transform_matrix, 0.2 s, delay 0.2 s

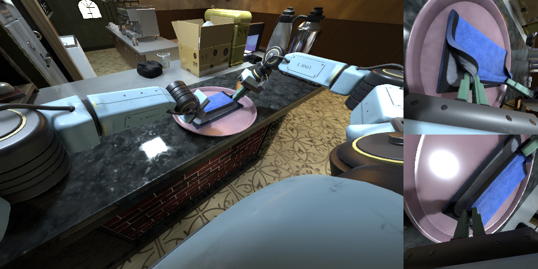R 469 -514 1060, 42 34 -84, 36 79 50, 8. L 474 -314 1055, 39 -59 -70, -6 -78 62, 7. Camera 87 -47 1397, 58 -40 -71, -57 -82 0
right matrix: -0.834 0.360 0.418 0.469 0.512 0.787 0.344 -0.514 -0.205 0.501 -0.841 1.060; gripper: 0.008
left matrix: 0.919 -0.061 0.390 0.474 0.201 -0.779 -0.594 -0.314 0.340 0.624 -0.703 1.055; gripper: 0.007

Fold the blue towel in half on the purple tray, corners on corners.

right matrix: -0.837 0.388 0.386 0.464 0.515 0.797 0.314 -0.516 -0.186 0.462 -0.867 1.041; gripper: 0.005
left matrix: 0.924 -0.052 0.378 0.470 0.186 -0.804 -0.565 -0.313 0.334 0.592 -0.734 1.034; gripper: 0.006
